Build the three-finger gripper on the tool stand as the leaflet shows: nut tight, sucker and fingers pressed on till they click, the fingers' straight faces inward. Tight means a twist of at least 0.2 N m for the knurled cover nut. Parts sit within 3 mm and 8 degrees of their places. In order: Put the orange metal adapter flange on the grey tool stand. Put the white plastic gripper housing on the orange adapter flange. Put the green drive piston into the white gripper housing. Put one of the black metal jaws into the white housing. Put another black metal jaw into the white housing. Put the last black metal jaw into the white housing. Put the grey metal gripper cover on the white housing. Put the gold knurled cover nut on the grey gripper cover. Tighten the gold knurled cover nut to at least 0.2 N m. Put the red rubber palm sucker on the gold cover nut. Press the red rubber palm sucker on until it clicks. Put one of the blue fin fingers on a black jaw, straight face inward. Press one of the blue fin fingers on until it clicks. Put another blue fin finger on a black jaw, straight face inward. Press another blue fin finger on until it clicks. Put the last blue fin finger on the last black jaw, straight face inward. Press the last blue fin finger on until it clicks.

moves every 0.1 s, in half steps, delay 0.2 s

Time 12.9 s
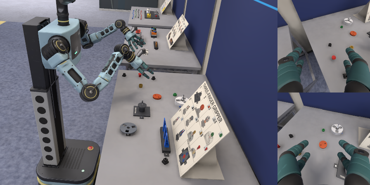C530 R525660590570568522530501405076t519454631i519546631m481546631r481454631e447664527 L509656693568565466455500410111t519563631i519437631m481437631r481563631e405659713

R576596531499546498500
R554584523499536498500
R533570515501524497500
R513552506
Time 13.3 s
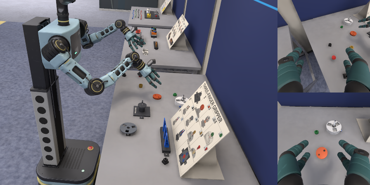C530 R541679596573569501501500400076t519454631i519546631m481546631r481454631e451662542 L509656693568565466455500410111t519563631i519437631m481437631r481563631e405659713

R503536501
R499520498
R499510498500502500500
hold
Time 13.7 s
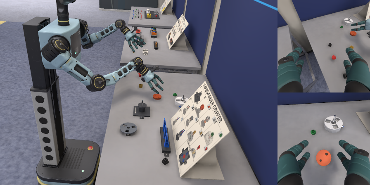C530 R546689598573568493491500400076t519454631i519546631m481546631r481454631e451662549 L509656693568564466455500411111t519563631i519437631m481437631r481563631e405659713

hold
hold
hold
hold
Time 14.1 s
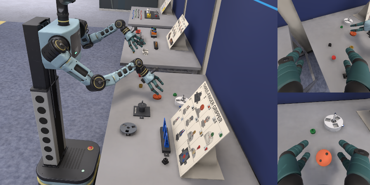C530 R546690598573568492490500401076t519454631i519546631m481546631r481454631e451662550 L509656693568564466455500411111t519563631i519437631m481437631r481563631e405659713

hold
R496498498
R495496496
hold
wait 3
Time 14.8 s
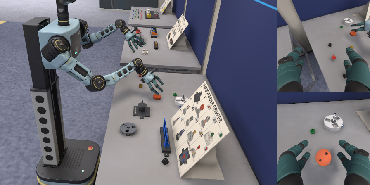C530 R545690598573568492490500401076t519454631i519546631m481546631r481454631e450662549 L509656693568564466455500411111t519563631i519437631m481437631r481563631e405659713

R499504498
R499510498
R497522499
R497530499502498499500
R497538499
R496540498
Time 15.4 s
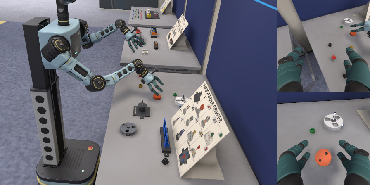C530 R546692598573568492490500401076t519454631i519546631m481546631r481454631e450662550 L509656693568564466455500411111t519563631i519437631m481437631r481563631e405659713

R496536498
R497528499
R497520499
R497512499
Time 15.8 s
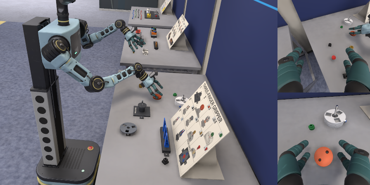C530 R545698598573568493491500400076t519454631i519546631m481546631r481454631e449664550 L509656693568564466455500411111t519563631i519437631m481437631r481563631e405659713

Re505496497
R498502497
R498500497
hold
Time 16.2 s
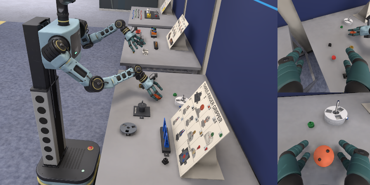C530 R545701598573568493491500400076t519454631i519546631m481546631r481454631e448664550 L509656693568564466455500411111t519563631i519437631m481437631r481563631e405659713

hold
Rm500493500r500507500
Rm500485500r500515500
Rm500485500r500515500
Rm500487500r500513500
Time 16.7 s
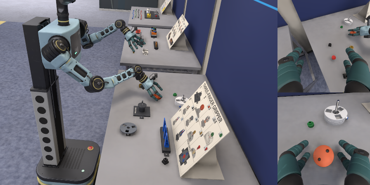C530 R545701598573568493491500400076t519454631i519546631m481545631r481455631e449664550 L509656693568564466455500411111t519563631i519437631m481437631r481563631e405659713

Rm500488500r500512500
Rm500487499r500514499
Rm500487498
Rr500513498
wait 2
R497490499
R496478500500498500500
R490462504501488502500
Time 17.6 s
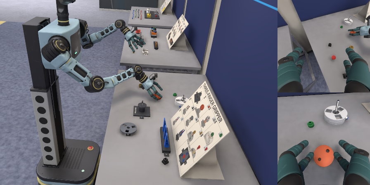C530 R545701598573568493491500400076t519454631i519546631m481535632r481465632e449664550 L509656693568564466455500411111t519563631i519437631m481437631r481563631e405659713

R482448509499474503500
R469438519500458504500
R458432526499446506500
R450426533499436506500e506494445
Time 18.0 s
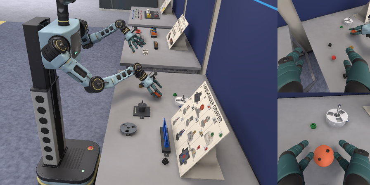C530 R544696599573569498497500400076t519454631i519546631m481535632r481465632e449664547 L509656693568564466455500411111t519563631i519437631m481437631r481563631e405659713

R443418538498430504500
R439414538499426503500
R436410540501426502500
R434412539503426501500
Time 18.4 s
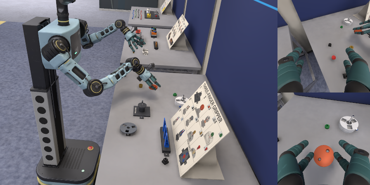C530 R537684605567571521530500405076t519454631i519546631m481535632r481465632e449664538 L509656693568564466455500411111t519563631i519437631m481437631r481563631e405659713

R435414536502428499500
R437422532503434498500
R444428528503442498500
R453440522506452499500e517476489
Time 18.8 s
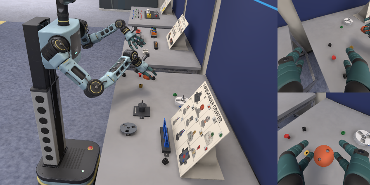C530 R526670612553571547567500426076t519454631i519546631m481535632r481465632e451661532 L509656693568564466455500411111t519563631i519437631m481437631r481563631e405659713

R461450517506462499500
R471466511504472500500
R480476505502482499500
R489486502500490500500
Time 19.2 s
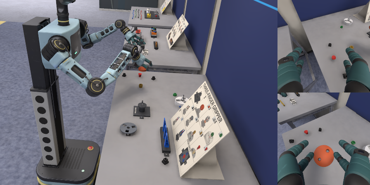C530 R517659617537569562586500448076t519454631i519546631m481535632r481465632e454657530 L509656693568564466455500411111t519563631i519437631m481437631r481563631e405659713

hold
hold
hold
hold
